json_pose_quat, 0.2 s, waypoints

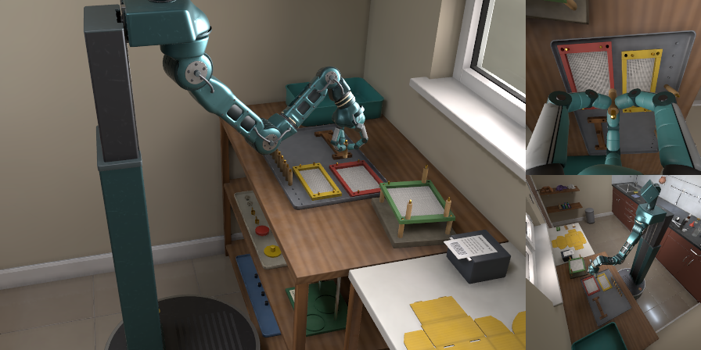R 569 80 141, -1 0 -100, -85 52 0, 8, tips 0 -12 135, 10 6 136, -11 7 136. Base. Camera -92 -1473 1056, 21 83 -52, 97 -24 0
{"arm": {"position": [0.569, 0.080, 0.141], "rotation": [0.004, 0.488, -0.873, 0.000], "gripper": 0.008, "thumb": [0.000, -0.012, 0.135], "index": [0.010, 0.006, 0.136], "middle": [-0.011, 0.007, 0.136]}, "base": [0.000, 0.000, 0.000]}

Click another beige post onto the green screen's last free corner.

{"arm": {"position": [0.641, -0.038, 0.150], "rotation": [0.004, 0.473, -0.881, -0.001], "gripper": 0.006, "thumb": [0.000, 0.005, 0.120], "index": [-0.014, -0.008, 0.111], "middle": [0.013, -0.007, 0.111]}}
